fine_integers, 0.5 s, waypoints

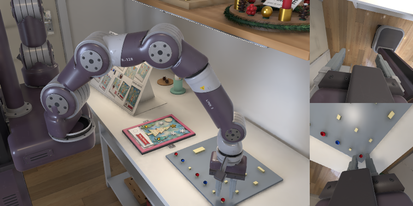R 400 -468 828, 0 1 -100, 71 -71 -1, 26. L 110 447 902, 0 -1 -100, 0 -100 1, 94. Base. Camera -91 -960 1495, 42 77 -48, 87 -49 -3
40040,-46817,82800,-28944,-11995,-81,2600,10957,44706,90170,31329,1,-4,9400,0,0,0

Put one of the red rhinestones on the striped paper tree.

39645,-46879,80731,-28897,-12123,-128,2600,10950,44709,90168,31321,1,-2,9400,2,1,1
